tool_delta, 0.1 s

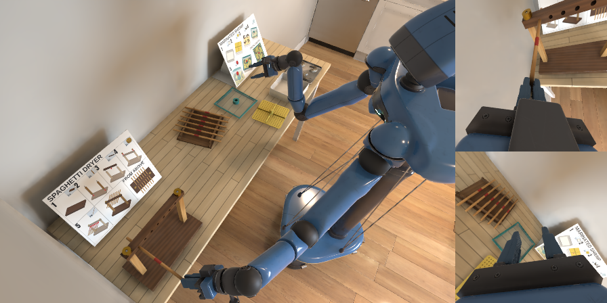R 160 916 1171, -77 57 29, -23 -66 71, 44. L -92 968 200, -80 59 12, 47 50 73, 9. Base. Camera 1234, 3 81 59, 100 -4 0

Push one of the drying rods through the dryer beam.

R500500500 L520500522500500500491 B500500500
